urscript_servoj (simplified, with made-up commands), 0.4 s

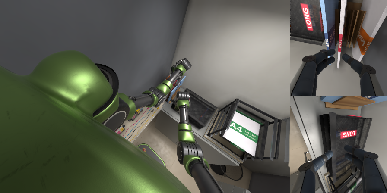R joints -37 29 66 -4 -103 35, 604 93 187, 59 -9 -80, 81 10 58, 28, tips 0 -23 146, 12 22 146, -12 22 147. L joints 2 42 61 -35 -85 -85, 775 300 288, 33 -8 -94, -3 99 -10, 17, tips 0 17 145, 12 -17 146, -12 -16 146. Torso joints 781. Base. Camera 87 52 974, 39 38 -84, 70 -72 0
right: servoj([-0.6512, 0.5081, 1.1571, -0.0670, -1.7938, 0.6183])
right: rq_move(198)
right: set_thumb([0.000, -0.023, 0.146])
right: set_index([0.012, 0.022, 0.146])
right: set_middle([-0.012, 0.022, 0.147])
left: servoj([0.0422, 0.7258, 1.0683, -0.6027, -1.4864, -1.4913])
left: rq_move(221)
left: set_thumb([0.000, 0.017, 0.145])
left: set_index([0.012, -0.017, 0.146])
left: set_middle([-0.012, -0.016, 0.146])
set_torso([0.781])
set_base([0.000, 0.000, 0.0000])

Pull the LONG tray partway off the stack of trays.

right: servoj([-0.6681, 0.5433, 1.1061, -0.0421, -1.7637, 0.6812])
right: set_thumb([0.000, -0.024, 0.145])
right: set_index([0.012, 0.023, 0.146])
left: rq_move(222)
set_base([0.000, 0.000, -0.0003])
